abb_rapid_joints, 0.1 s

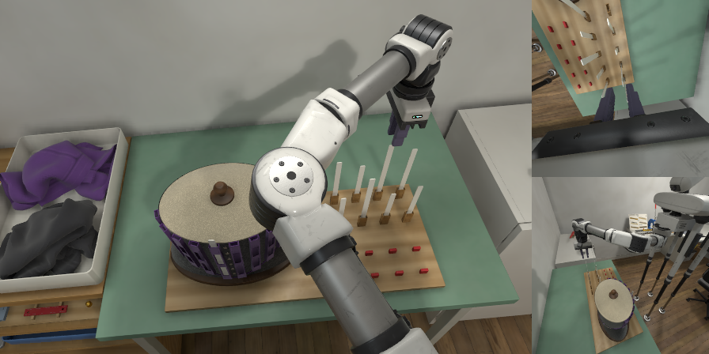R joints -34 104 89 84 76 93 40, 806 -84 254, 0 1 -100, 100 0 0, 22. Torso joints 685. Base. Camera 258 189 868, 61 0 -79, -7 -100 -6
MoveAbsJ [-34.0,104.3,89.4,83.6,76.3,92.7,39.8], vmax, fine, tool0;
g_MoveTo 21.7;
Set_torso [685.2];
Set_base [0.0,0.0,0.0];

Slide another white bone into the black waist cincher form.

MoveAbsJ [-34.3,104.1,89.5,84.0,76.6,92.2,39.7], vmax, fine, tool0;
